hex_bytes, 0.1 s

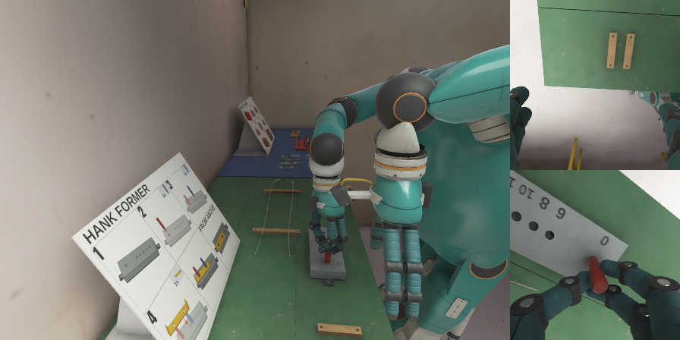R 154 423 642, 3 100 -7, 46 -7 -89, 0, tips 0 -10 144, 12 13 146, -12 -3 143. L 181 291 383, 1 100 -1, 14 0 99, 126, tips 0 75 145, 12 -74 147, -12 -74 147. Base. Camera 494, -1 33 94, 100 3 0

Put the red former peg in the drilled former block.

7FF7FE81C800800800FFF800800800800800800800800800800800800800800800000800800800800800800800800800800800800
